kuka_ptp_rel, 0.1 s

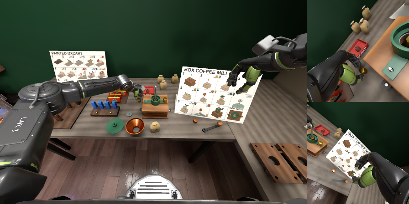R joints 128 76 -96 123 -93 87 -131, 407 -307 321, 0 0 -100, 100 -2 0, 30, tips 14 24 124, 24 69 125, 6 69 125, -10 40 66, -22 39 60. L joints 87 27 -105 73 68 -42 39, 634 109 48, 0 1 -100, -94 35 0, 29, tips 15 -25 124, 23 -69 125, 6 -69 125, -10 -40 66, -21 -39 60. Torso joints 371. Base. Head 0 47. Camera 103 -1 560, 69 0 -73, 0 -100 0

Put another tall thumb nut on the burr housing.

R: GRIP(30.7)
L: PTP_REL {A1 -0.68, A2 -0.37, A3 0.03, A4 -0.89, A5 0.03, A6 0.58, A7 -0.65}
L: GRIP(29.3)
